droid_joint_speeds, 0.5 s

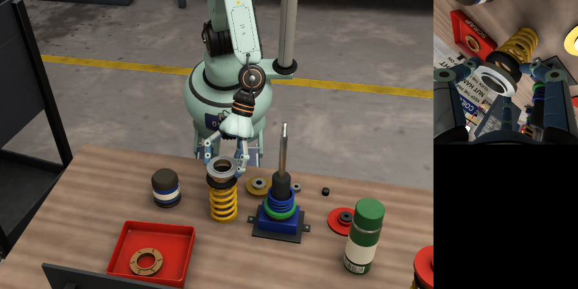R joints -17 7 132 -81 26 -3, 430 37 173, 49 -26 -83, 2 96 -28, 80, tips 0 -56 146, 31 18 145, -44 29 146. Torso joints 166. Base. Camera 1410 129 1097, -75 -9 -65, -8 100 -4

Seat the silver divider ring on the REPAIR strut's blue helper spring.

[-0.13, -0.47, -0.17, 0.97, 0.27, -1.19, 0.54, 0.000, 0.000, 0.000, 0.000, 0.000, 0.000, -0.002, -0.004, -0.001, 0.000, 0.000, 0.000, 0.000]
